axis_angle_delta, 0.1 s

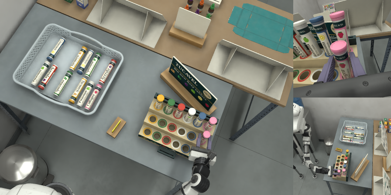R 650 -532 1032, 96 -3 -28, -3 -100 0, 35. Base. Camera 193 -250 2494, 37 1 -93, 20 -98 7

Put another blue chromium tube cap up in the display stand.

position: -2.6 0.0 0.8; rotation: 0.98 -0.11 -0.18 0.1
base: 0.0 0.0 0.0
